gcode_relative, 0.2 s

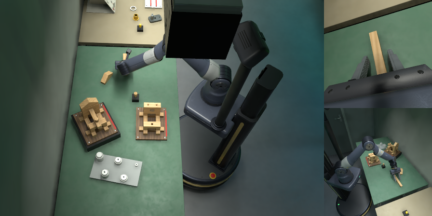R 610 148 30, 45 -54 -71, -77 -64 0, 48. Base. Camera -203 1100 1620, 24 -45 -86, -81 -58 8

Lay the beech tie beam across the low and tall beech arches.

G91 G1 X2.2 Y-3.1 Z-8.8
